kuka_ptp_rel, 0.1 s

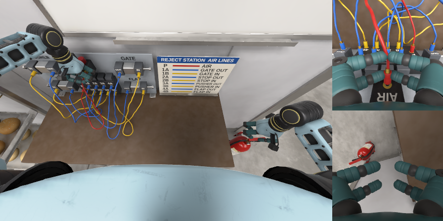R joints -38 51 25 131 55 -95 -55, 288 -386 131, 0 0 -100, 29 96 0, 20, tips 19 -18 109, 19 18 109, -19 18 109, -19 -18 109. L joints 91 64 -100 84 91 -80 -70, 514 400 213, 3 0 -100, -1 100 0, 0, tips 19 7 107, 19 -8 107, -19 -11 107, -19 12 107. Torso joints 835. Base. Head 1 62. Camera 117 1 676, 47 1 -88, 2 -100 0

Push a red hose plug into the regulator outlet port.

R: PTP_REL {A1 0.23, A2 0.14, A3 -0.22, A4 -0.17, A5 0.04, A6 0.00, A7 0.06}
R: GRIP(20.4)
L: PTP_REL {A1 -0.18, A2 -0.74, A3 0.08, A4 -1.12, A5 0.14, A6 0.02, A7 -0.39}
